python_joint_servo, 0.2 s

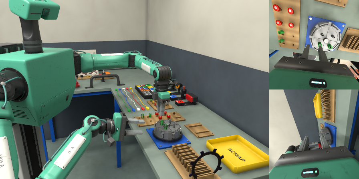R joints 33 31 -63 130 -15 -56 146, 535 3 147, 85 50 -16, -14 -8 -99, 40. L joints 87 45 -89 102 88 -90 88, 592 223 126, 0 0 -100, 52 -86 0, 32. Torso joints 641. Base. Camera 714 -750 585, -25 91 -33, 97 26 0
right.servo_j([0.581, 0.540, -1.093, 2.270, -0.261, -0.979, 2.556])
right.gripper.move(0.040)
left.servo_j([1.524, 0.792, -1.545, 1.776, 1.532, -1.568, 1.527])
left.gripper.move(0.032)
torso.move(0.641)
base.move(0.000, 0.000, 0.000)

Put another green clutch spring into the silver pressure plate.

right.servo_j([0.580, 0.541, -1.093, 2.269, -0.261, -0.978, 2.557])
left.servo_j([1.519, 0.922, -1.546, 1.865, 1.534, -1.562, 1.486])
